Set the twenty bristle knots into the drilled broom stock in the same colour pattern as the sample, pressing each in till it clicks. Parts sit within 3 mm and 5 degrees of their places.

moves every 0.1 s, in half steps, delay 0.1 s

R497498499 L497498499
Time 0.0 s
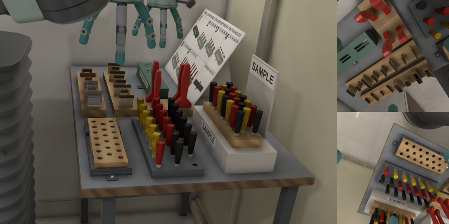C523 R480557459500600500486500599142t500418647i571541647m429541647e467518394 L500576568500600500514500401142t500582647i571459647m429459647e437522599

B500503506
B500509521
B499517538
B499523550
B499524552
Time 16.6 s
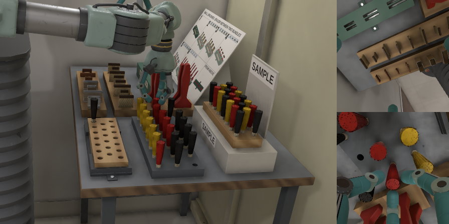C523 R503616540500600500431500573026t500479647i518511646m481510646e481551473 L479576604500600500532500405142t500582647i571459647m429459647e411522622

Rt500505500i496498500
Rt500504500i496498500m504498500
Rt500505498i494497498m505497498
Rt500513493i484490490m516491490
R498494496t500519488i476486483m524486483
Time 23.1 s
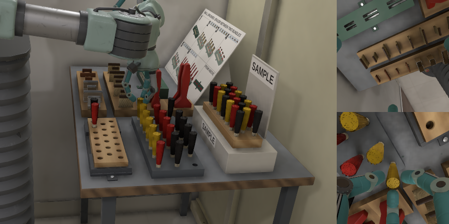C523 R491615537500600500431500573026t500479646i518511647m482510647e482553467 L479576603500600500532500405142t500582647i571459647m429459647e411522622

R499498498
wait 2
Rt500505500i495497500m504498500
hold
Rt500505500i495497500m504498500
Rt500505498i493495496m506496497
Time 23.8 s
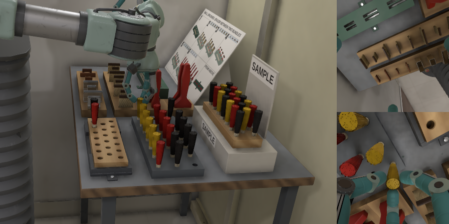C523 R491615538500600500431500573020t500482647i516509647m484509647e482553467 L479576604500600500532500405142t500582647i571459647m429459647e411522622

Rt500514493i482489488m517490489
Rt500518489i476486483m522487484
R497486497t500516491i479487486m520489487
R497466497
R491440495t500517491i478486485m521489487
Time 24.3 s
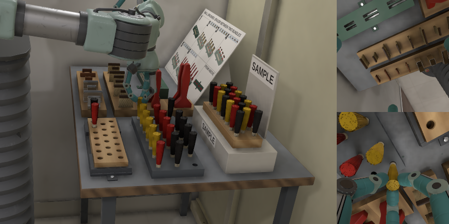C523 R491615538500600500431500573014t500485645i513508646m487507645e482552467 L479576604500600500532500405142t500582647i571459647m429459647e411522622

R482420491t500518490i478485484m522488486
R463422473
R439446444
R428474416
R432492395t500520488i475483481m524487483
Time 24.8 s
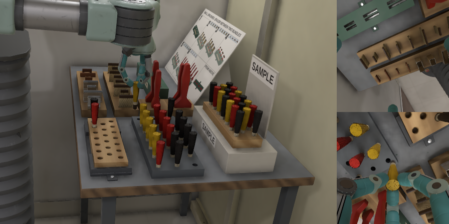C523 R484602532501600501431500573014t500485645i513508646m487507645e484544459 L479576604500600500532500405142t500582647i571459647m429459647e411522622

R436502386t500523486i472482477m527485480
R435508384t500525484i469480474m530483477e501524402
R431512398e497528418
R427516419t500525484
R437520445
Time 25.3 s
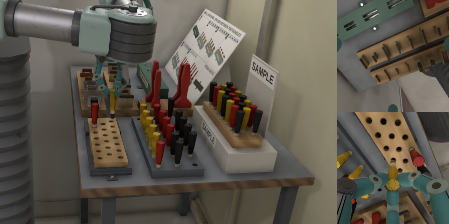C523 R470603510501600501431500573014t500485645i513508646m488507645e485549440 L479576603500600500532500405142t500582647i571459647m429459647e411522622

R458526471
R479524488t500520488i475482480m523487483
Rt500518490i478484484m520489487
hold
Ri477484483m521489486
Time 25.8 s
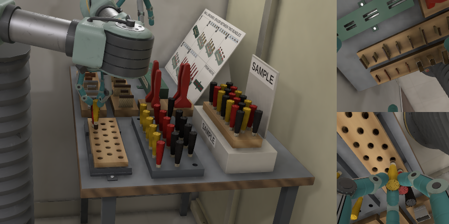C523 R463607505500600500431500573014t500485645i513508646m488507645e484552438 L479576603500600500532500405142t500582647i571459647m429459647e411522622

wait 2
R499504498
R498510496
R498518496
R498520496
R499524498
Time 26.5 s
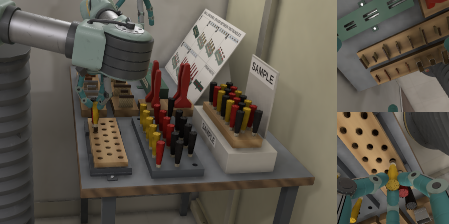C523 R463609505500600500431500573014t500485645i513508646m488507645e484553438 L479576603500600500532500405142t500582647i571459647m429459647e411522622

R497526499
R497524499
R497520499
R498518496t500520488i476482481m522487485
R498516496t500523486i473481478m525485482
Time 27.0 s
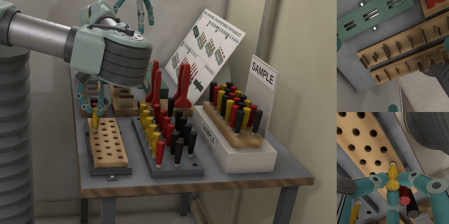C523 R463613505501600501431500573014t500485645i513508645m488507645e484556437 L479576603500600500532500405142t500582647i571459647m429459647e411522622

Rt500526484i468481473m530483475
Rt500529481i465480469m533481471
Ri464479468m534481470
Rt500529480i464479467
R497510497t500516492i479487487m519489488
R497502497t500499500i500499500m501500500
R497498497t500498500i501500500m499500500
R498496496t500498500i502501500m498501500
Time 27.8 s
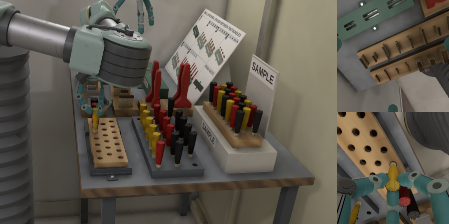C523 R464613505500600501431500573015t500484645i513509645m487507645e484556438 L479576603500600500532500405142t500582647i571459647m429459647e411523622

R498484496
R498462496
R517444499
R550438503
R585448507t500499501i502500501m499501501
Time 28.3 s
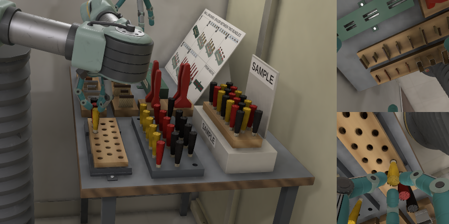C523 R465608505500600500431500572019t500482645i515510646m485508645e484551437 L479576603500600500532500405142t500582647i571459647m429459647e411522622

R612464510t500498501m498502501
R629478511t500497501i503501500m497502501
R637484509i502501500
R637488509m498501501
R637492509
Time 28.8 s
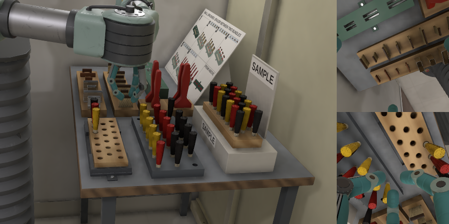C523 R487602507499600500431499573025t500480646i518510646m483510646e485545437 L479576603500600500532500405142t500582647i571459647m429459647e411522622

R635504510
R631518512
R612540510
R582560506
R547568502
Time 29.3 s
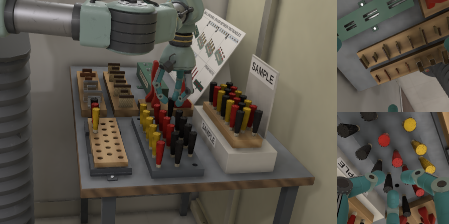C523 R516604510499600500431499573026t500479646i518510646m482511646e485543446 L479576603500600500532500405142t500582647i571459647m429459647e411522622

R520560500
R505542497
R499522498499500498500
hold
hold
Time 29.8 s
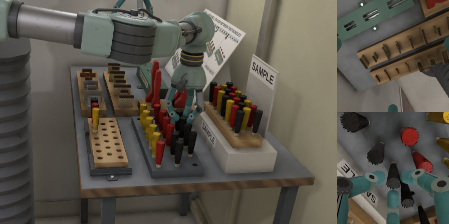C523 R522615510500600500431500573026t500479646i518510646m482511646e485550450 L479576603500600500532500405142t500582647i571459647m429459647e411522622

hold
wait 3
R496496500
hold
hold
hold
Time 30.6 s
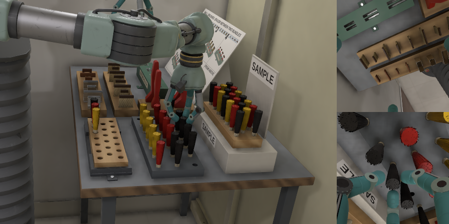C523 R522615510500600500431500573026t500479646i518510646m482511646e485550450 L479576603500600500532500405142t500582647i571459647m429459647e411522622

Rt500503500i497498500m503498500
Rt500504500m504498500
Ri497498500m504497500
Rt500504500i496498500m504497500
Rt500501500
Rt500511495i485492492m515492492
Rt500522486i473484479m528484478
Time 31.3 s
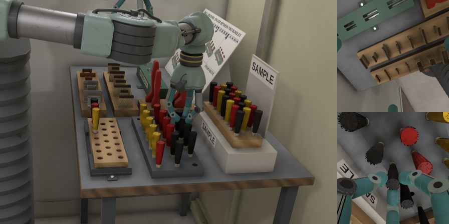C523 R522615510500600500431500573018t500483647i515509647m486508647e485550450 L479576603500600500532500405142t500582647i571459647m429459647e411522622

Rt500526483i469482474m532482473
R497494497t500524485i471483477m529484476
R497476497t500524485i470482476m530484476
R498454496t500519489i476484482m524487482
R499424498t500518490i478485483m523488484
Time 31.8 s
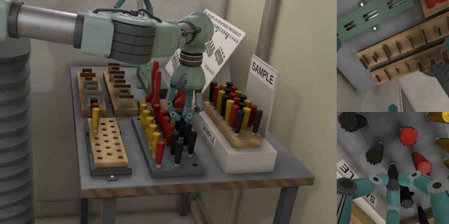C523 R522614510500600500431500573014t500485645i513509645m488507645e485548450 L479576603500600500532500405142t500582647i571459647m429459647e411522622

R497402499
R492384497i477485483m523487484
R482382495
R455402488
R425434480i476484482m523487483
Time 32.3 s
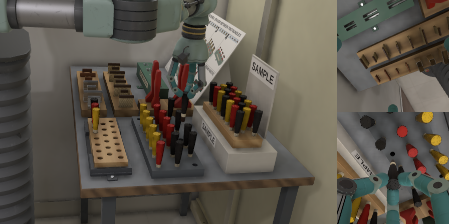C523 R520593510500600500431500573014t500485645i514508645m488507645e485534447 L479576603500600500532500405142t500582647i571459647m429459647e411522622

R397474473
R383502471t500521487i473482479m527485480
R377520469t500524485i470481475m529484476
R376526469t500527482i467479471m532482472
R375530468
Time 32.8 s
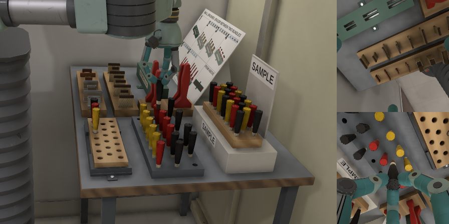C523 R499589505501600500431501572014t500485645i514508645m488507645e484535435 L479576603500600500532500405142t500582647i571459647m429459647e411522622

R376530469m532482473
R377538469i467479470m532482472
R383544471e498554481
R401552476
R423556481t500525484i469479473m530483475
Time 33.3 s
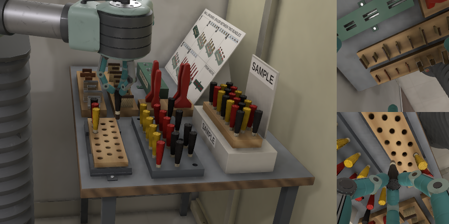C523 R473598498501600500431501573013t500485645i514508645m488507645e484545429 L479576603500600500532500405142t500582647i571459647m429459647e411523622

R453552489t500520489i474482481m524486483
R475542494t500519489i475483481m524487483
R490526498
hold
hold
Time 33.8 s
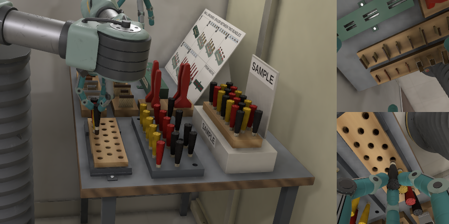C523 R465607497500600500431500573014t500485645i514508645m488507645e483551429 L479576603500600500532500405142t500582647i571459647m429459647e411523622

hold
R499498498
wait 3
R499498498
hold
hold
R499504498
R499510498
R499516498i475482481m523487484
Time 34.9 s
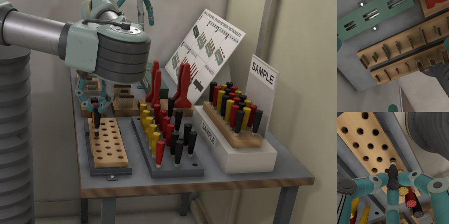C523 R466608496500600500431500573014t500485645i514508645m488507645e483552429 L479576603500600500532500405142t500582647i571459647m429459647e411523622

R499520498
R497524499
R497526499
R499524498
R499520498
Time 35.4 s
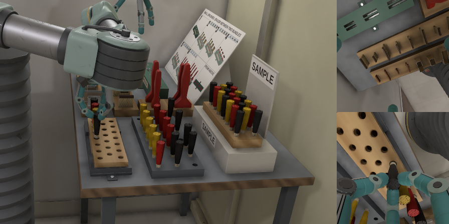C523 R466613497500600500431500573014t500485645i514508645m488507645e483555429 L479576603500600500532500405142t500582647i571459647m429459647e411523622

R499518498t501523486i472481476m527485480
Rt501526484i469479473m530483476
Rt500529480i465480469m534480468
hold
hold
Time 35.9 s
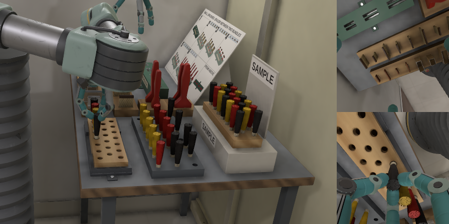C523 R466613497500600500431500573013t500486644i514508644m489506644e483555429 L479576603500600500532500405142t500582647i571459647m429459647e411523622

R497514497i465479469
R497510497t500515492i480488487m520489487
R497502497t500500501i499500500m501500500
R497498497t500499500i501501500m499501500
R497496497t500498500i501501500m499501500
R498484496
R499462498
R517446503t500501499m501499499
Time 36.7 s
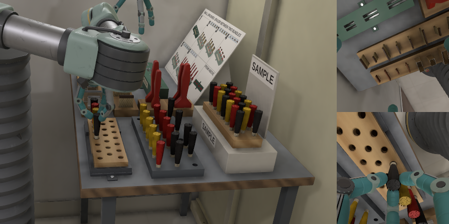C523 R466612496500600500431500573019t500483645i516510645m486508645e483554429 L479576603500600500532500405142t500582647i571459647m429459647e411523622

R549444510
R584456519t500499501i501500501m497501501
R611472526t500497502i502500501m496502502
R624488529t500496502m495503502
R627502532i502501501
